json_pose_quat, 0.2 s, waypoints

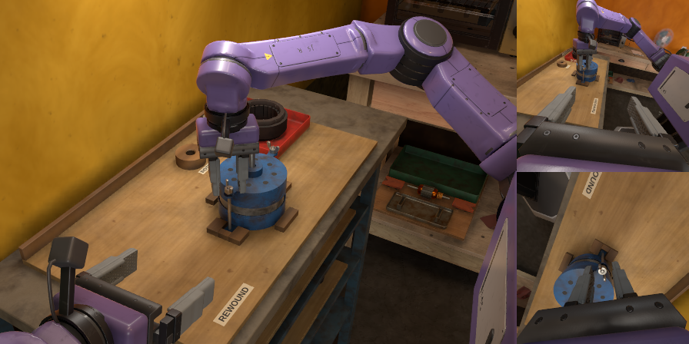R 549 -155 117, 0 0 -100, 85 52 0, 34. L 489 159 221, -11 -95 -28, -99 11 3, 94. Camera 243 531 682, 28 -76 -58, -93 -36 2
{"right": {"position": [0.549, -0.155, 0.117], "rotation": [0.001, -0.489, -0.872, 0.000], "gripper": 0.034}, "left": {"position": [0.489, 0.159, 0.221], "rotation": [0.455, 0.539, -0.590, 0.394], "gripper": 0.094}}

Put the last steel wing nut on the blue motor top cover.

{"right": {"position": [0.549, -0.155, 0.115], "rotation": [-0.001, -0.483, -0.875, 0.001], "gripper": 0.037}, "left": {"position": [0.490, 0.159, 0.221]}}
